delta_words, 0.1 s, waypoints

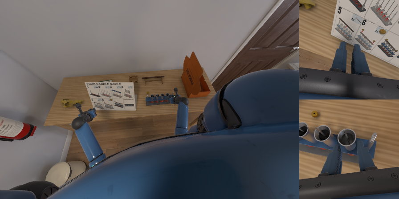R 186 822 492, -31 72 62, 90 0 44, 34. L -449 726 314, -21 71 67, 96 0 30, 16. Base. Camera 1739, 0 87 49, 100 0 0

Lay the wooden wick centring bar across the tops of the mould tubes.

R right 7 up 12 near 14 tipaway 0 open 22 L left 1 tipaway 0 B499500499
